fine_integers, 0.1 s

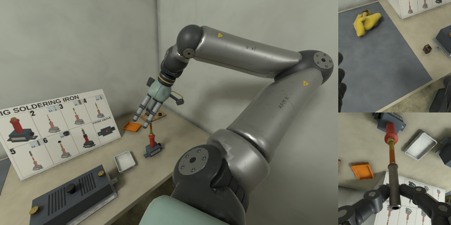R 336 -458 249, 45 7 -89, -10 99 2, 9, tips 0 -14 145, 23 87 141, 0 12 146, -23 82 144. L 568 256 268, 42 -62 -67, -84 -53 -4, 126, tips 0 76 145, 23 -74 147, 0 -74 147, -23 -74 147. Base. Head -67 31. Camera 88 -83 511, 34 -79 -52, -92 -40 0
33553,-45812,24888,-1302,26712,646,865,0,-1431,14452,2303,8747,14096,0,1204,14618,-2303,8198,14383,56783,25634,26779,22458,-12624,10345,12610,0,7575,14485,2303,-7409,14653,0,-7409,14653,-2303,-7409,14653,0,0,0,-11631,5421

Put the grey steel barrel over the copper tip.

33567,-45850,24430,-1297,26714,644,0,0,-670,14167,2303,8739,14102,0,6,14120,-2303,8168,14399,56784,25647,26775,22455,-12628,10356,12610,0,7576,14485,2303,-7410,14652,0,-7410,14652,-2303,-7410,14652,-4,3,-4,-11625,5422
